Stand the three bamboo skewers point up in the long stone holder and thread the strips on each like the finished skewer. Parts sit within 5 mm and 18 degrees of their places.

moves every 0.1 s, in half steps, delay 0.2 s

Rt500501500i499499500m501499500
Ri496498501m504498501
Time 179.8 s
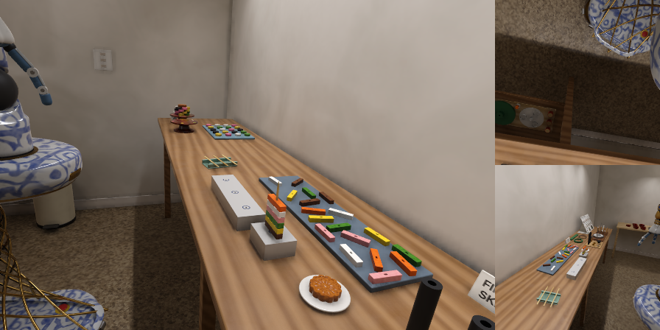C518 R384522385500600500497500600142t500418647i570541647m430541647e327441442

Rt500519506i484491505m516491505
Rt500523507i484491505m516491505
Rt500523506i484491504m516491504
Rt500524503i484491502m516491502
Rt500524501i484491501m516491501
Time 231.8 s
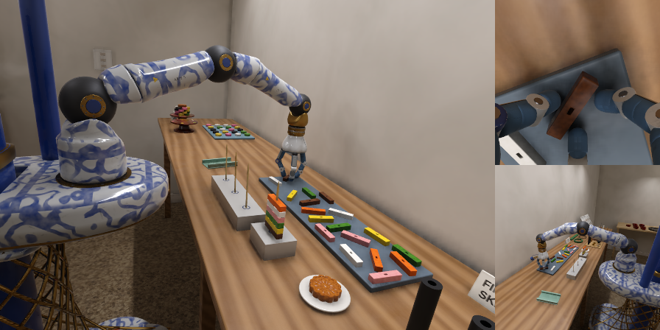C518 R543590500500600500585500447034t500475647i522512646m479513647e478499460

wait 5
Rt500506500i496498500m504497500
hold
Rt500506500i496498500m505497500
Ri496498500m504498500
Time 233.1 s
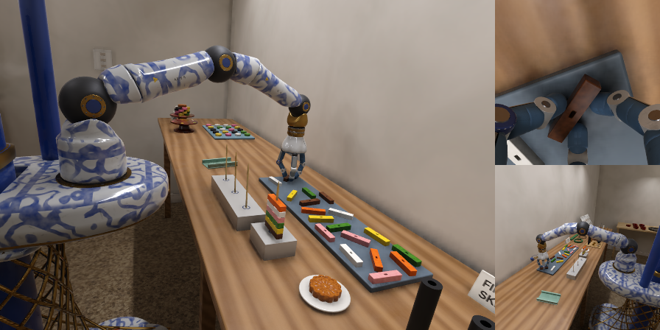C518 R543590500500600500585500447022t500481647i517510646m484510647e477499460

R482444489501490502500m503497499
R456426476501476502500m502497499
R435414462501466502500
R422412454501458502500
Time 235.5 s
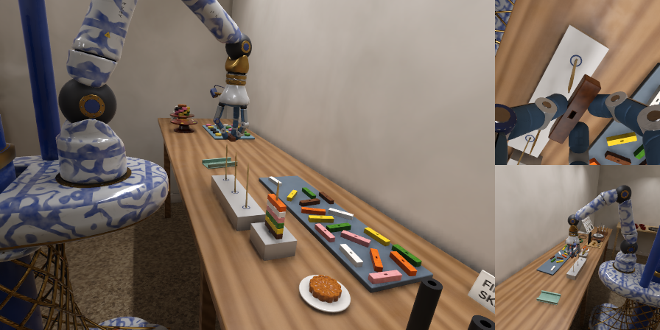C518 R488550471498600500594502533019t500482647i515510646m486510646e434444429

R499514498
R500514500500500500500
R500520500
R503530501m501497500
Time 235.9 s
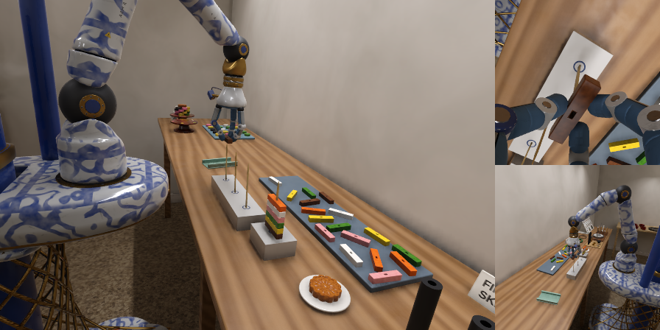C518 R487552471497600499594503534019t500482647i515510646m486510646e435445429

R503550501
R503568501
R503578501
R503578501
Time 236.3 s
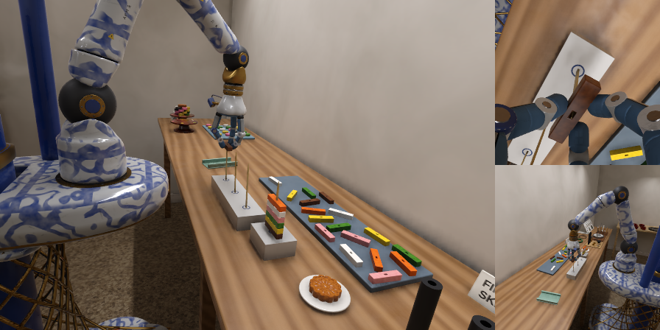C518 R487561472497600499594503534019t500482647i515510646m486510646e440448433

R502562499
R502542499
R502520499
R500506500
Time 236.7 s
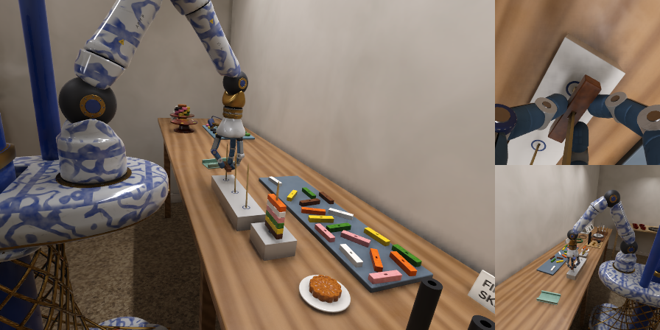C518 R488577472497600499594503533019t500482647i515510646m486509646e448452439

hold
hold
R500500500t500503499i499498499
R500502500t500501500i500499500m501499500
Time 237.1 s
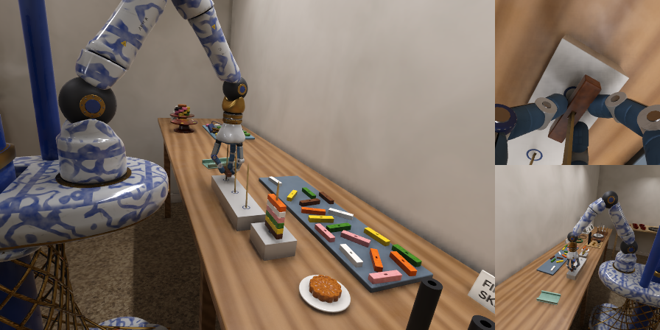C518 R488578472497600499594503534019t500482647i515510646m486509646e448453439

R500502500t500499500i501500500m499500500
Rt500499500i501501500m499501500
R500496500t500498500i502501500m498501500
R500490500t500498500i503502500m497502500
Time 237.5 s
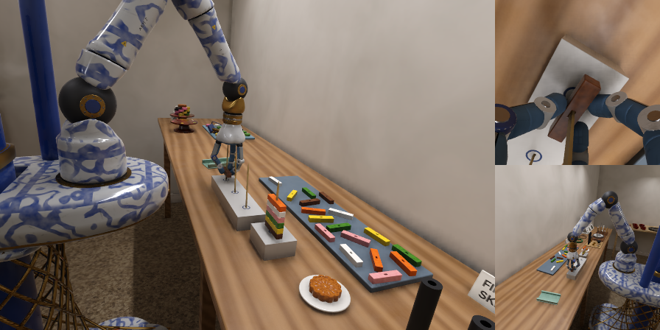C518 R488578472497600499594503534022t500480647i516510646m485510647e448453439

R500476500t500495499i505503500m494503500
R500460500500502500500i504502501m495502500
R500432500500516500500t500497500
R500406500500530500500m498500500
